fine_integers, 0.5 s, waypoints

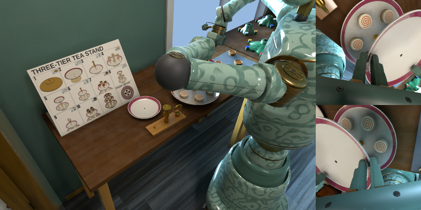R 394 -119 180, 7 42 -90, -17 -89 -43, 9. L 376 64 181, 14 -40 -90, 31 -85 43, 10. Base. Camera 119 848 752, 37 -64 -67, -87 -50 0
39378,-11918,17966,-26902,2549,-435,856,37570,6409,18052,26639,4687,949,993,0,0,0

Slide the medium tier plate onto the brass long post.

39155,-11623,17086,-26993,2415,-495,48,37546,6125,17137,26818,4797,920,49,54,-36,-6
